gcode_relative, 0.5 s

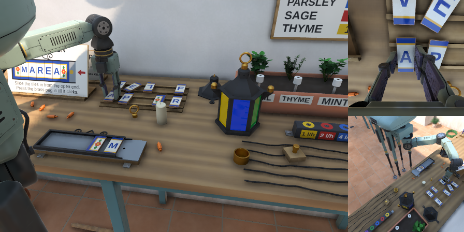R 781 17 36, 0 0 -100, -4 -100 0, 34. Base. Camera -25 -342 482, 82 12 -55, 13 -99 -3

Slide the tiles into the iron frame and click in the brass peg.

G91 G1 X-50.9 Y-8.2 Z40.6 A0.0 B-12.4 C0.0 S24.4
